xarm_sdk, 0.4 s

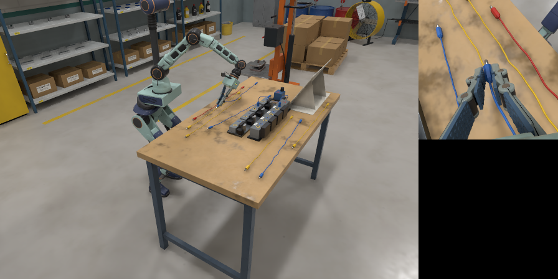R 499 -30 85, -29 -56 -77, -88 47 -1, 13. Base. Camera 1184 -1739 944, -35 77 -53, 92 40 -2
arm.set_servo_cartesian([499.1, -30.2, 84.7, -179.5, -39.2, -118.3])
arm.set_gripper_position(79)
base.move(0.0, 0.0, 0.0)

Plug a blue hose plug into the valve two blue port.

arm.set_servo_cartesian([536.8, -27.9, 119.5, -179.8, -27.2, -130.7])
arm.set_gripper_position(0)
